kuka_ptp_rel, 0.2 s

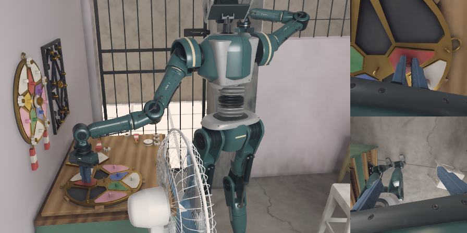R joints -2 113 33 128 -54 97 -132, 284 -304 455, 0 0 -100, 0 -100 0, 110. L joints -36 38 80 53 -138 85 45, -61 733 47, 0 0 -100, 78 62 0, 12. Torso joints 490. Base. Camera -1289 934 753, 84 -42 -34, -45 -89 -1

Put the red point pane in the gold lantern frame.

R: PTP_REL {A1 0.13, A2 -0.15, A3 -0.03, A4 0.06, A5 -0.02, A6 0.11, A7 0.03}
L: PTP_REL {A1 0.23, A2 0.14, A3 -0.26, A4 -0.71, A5 0.00, A6 -0.55, A7 -0.23}
L: GRIP(0.0)
